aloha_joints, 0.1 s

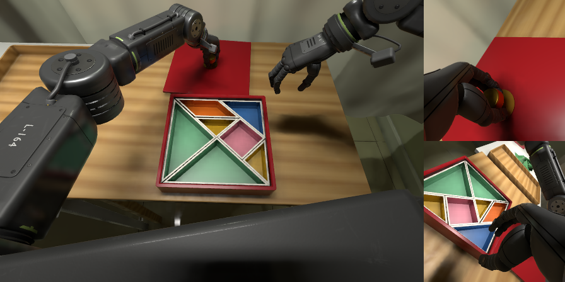R joints 113 77 -109 122 117 -63 -40, 402 -233 1052, -1 -4 -100, 20 98 -5, 39, tips 12 14 104, 20 65 106, 5 65 105, -8 34 55, -18 33 49. L joints 81 -5 -95 37 86 -43 3, 667 -95 920, -1 0 -100, -76 65 0, 18, tips 12 -22 104, 20 -53 105, 5 -54 105, -8 -34 55, -18 -33 50. Torso joints 739. Base. Head -9 62. Camera 118 -13 1390, 46 -7 -88, -16 -99 0
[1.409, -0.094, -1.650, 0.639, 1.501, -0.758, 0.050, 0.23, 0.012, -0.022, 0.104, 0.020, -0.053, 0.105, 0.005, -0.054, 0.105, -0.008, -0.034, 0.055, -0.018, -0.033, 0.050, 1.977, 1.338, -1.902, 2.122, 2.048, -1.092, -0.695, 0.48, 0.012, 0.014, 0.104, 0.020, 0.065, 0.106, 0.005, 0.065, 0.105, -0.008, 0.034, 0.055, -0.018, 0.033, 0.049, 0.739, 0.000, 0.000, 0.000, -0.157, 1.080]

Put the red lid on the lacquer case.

[1.409, -0.093, -1.650, 0.639, 1.501, -0.758, 0.049, 0.03, 0.013, -0.036, 0.101, 0.019, -0.046, 0.104, 0.005, -0.048, 0.103, -0.008, -0.034, 0.052, -0.017, -0.033, 0.048, 1.986, 1.470, -1.892, 2.114, 1.976, -1.115, -0.601, 0.48, 0.012, 0.014, 0.104, 0.020, 0.065, 0.106, 0.005, 0.065, 0.105, -0.008, 0.034, 0.055, -0.018, 0.033, 0.049, 0.739, 0.000, 0.000, 0.000, -0.160, 1.080]
